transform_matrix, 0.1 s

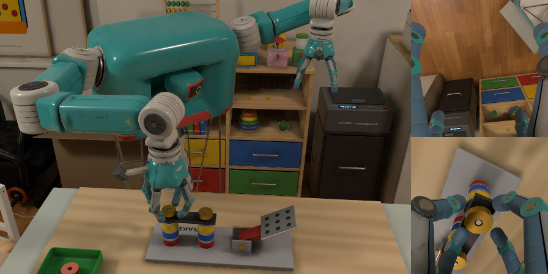R 562 -266 108, 0 0 -100, -55 84 0, 41, tips 0 -28 124, 27 0 123, 0 27 123, -27 0 123. L 353 322 182, 0 0 -100, 0 -100 0, 126, tips 0 73 123, 73 0 123, 0 -73 123, -73 0 123. Camera 1215 -562 684, -75 44 -50, 52 86 -2
right matrix: -0.837 -0.548 -0.002 0.562 -0.548 0.837 -0.003 -0.266 0.003 -0.001 -1.000 0.108; gripper: 0.041; thumb: 0.000 -0.028 0.124; index: 0.027 0.000 0.123; middle: 0.000 0.027 0.123; ring: -0.027 0.000 0.123
left matrix: 1.000 0.000 -0.001 0.353 0.000 -1.000 0.000 0.322 -0.001 0.000 -1.000 0.182; gripper: 0.126; thumb: 0.000 0.073 0.123; index: 0.073 0.000 0.123; middle: 0.000 -0.073 0.123; ring: -0.073 0.000 0.123

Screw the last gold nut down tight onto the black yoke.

right matrix: -0.490 -0.872 -0.002 0.563 -0.872 0.490 -0.004 -0.266 0.004 0.000 -1.000 0.107; gripper: 0.040; thumb: 0.000 -0.026 0.123
left matrix: 1.000 0.000 -0.002 0.353 0.000 -1.000 0.000 0.322 -0.002 0.000 -1.000 0.182
